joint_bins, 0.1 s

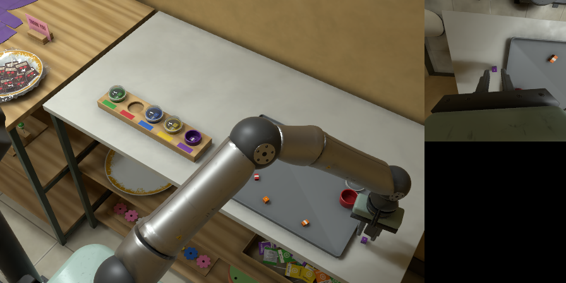R joints 18 50 -30 81 28 56 -63, 532 -362 59, 0 0 -100, -14 99 0, 25. Torso joints 488. Base. Camera -213 -367 1181, 54 34 -77, 55 -84 1

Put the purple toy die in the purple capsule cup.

128 128 128 128 128 128 128 58 128 128 128 128
